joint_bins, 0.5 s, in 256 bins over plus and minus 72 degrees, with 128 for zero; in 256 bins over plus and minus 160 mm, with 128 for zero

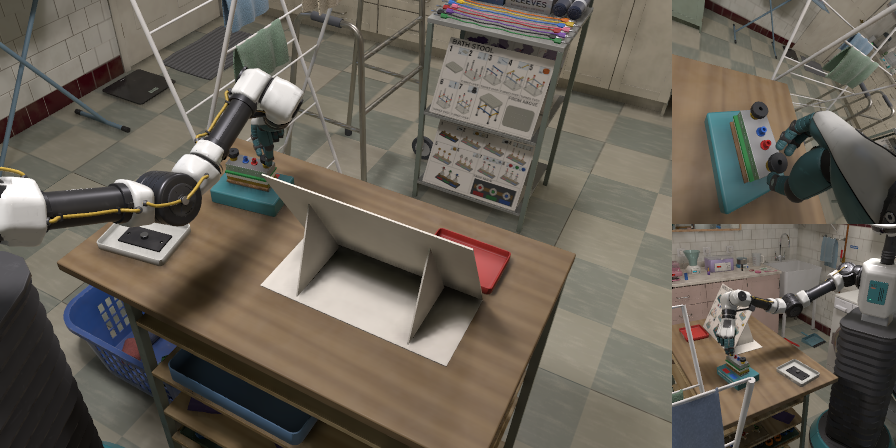R joints 54 34 56 49 -88 -46, 599 -464 132, -1 0 -100, 85 53 0, 30, tips 17 24 125, 24 70 125, 6 70 125, -9 40 60, -21 39 55. Torso joints 360. Base. Camera -614 -804 993, 75 11 -65, 14 -99 -1

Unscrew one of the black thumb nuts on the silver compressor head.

107 119 162 76 137 218 85 127 127 128 128 128 128 128 128 128 128 128 132 128 128 130 128 128 128 128
